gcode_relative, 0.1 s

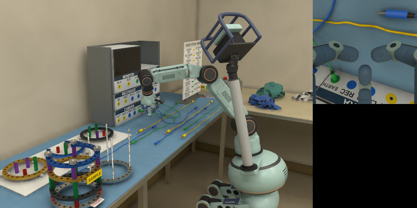R 469 243 73, 9 -38 -92, 55 79 -27, 19, tips 0 -18 133, 15 9 132, -15 9 133. Base. Camera -363 1648 606, 47 -84 -28, -87 -49 0

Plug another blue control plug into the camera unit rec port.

G91 G1 X-7.5 Y13.8 Z-1.0 A-2.8 B4.4 C6.3 S18.9
